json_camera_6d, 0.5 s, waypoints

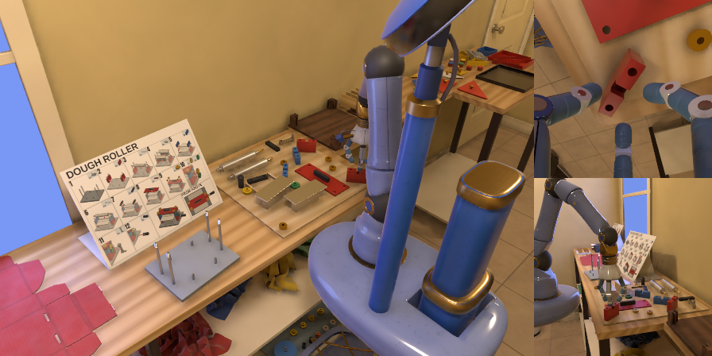R 322 -55 1490, 0 81 59, 17 -58 80, 45, tips 0 -31 147, 26 15 147, -26 16 147. Base. Camera 909, -1 -82 -58
{"arm": {"position": [0.322, -0.055, 1.490], "rotation": [-0.986, -0.093, 0.137, 0.165, -0.578, 0.799], "gripper": 0.045, "thumb": [0.000, -0.031, 0.147], "index": [0.026, 0.015, 0.147], "middle": [-0.026, 0.016, 0.147]}, "base": [0.000, 0.000, 0.000]}

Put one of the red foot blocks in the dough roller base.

{"arm": {"position": [0.321, -0.043, 1.500], "rotation": [-0.986, -0.092, 0.136, 0.164, -0.578, 0.799], "gripper": 0.046, "thumb": [0.000, -0.032, 0.147], "index": [0.027, 0.015, 0.147], "middle": [-0.027, 0.016, 0.147]}, "base": [0.000, 0.000, 0.000]}
